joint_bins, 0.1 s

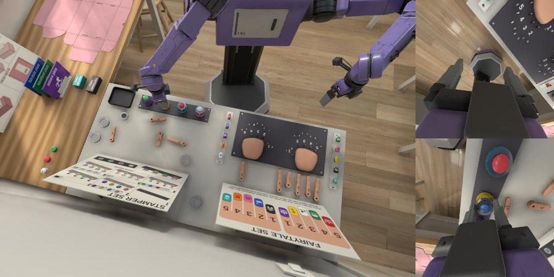R joints 142 -17 -37 124 -142 52 -5, 379 -397 59, -1 0 -100, 97 26 -1, 38. L joints 155 72 36 124 74 108 -147, 400 308 166, 0 0 -100, 41 -91 0, 94. Torso joints 650. Base. Camera 826 -157 984, -29 -3 -96, -3 100 -3

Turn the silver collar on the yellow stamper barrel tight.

128 128 128 128 127 128 170 77 128 128 128 128 128 128 128 255 128 128 128 128
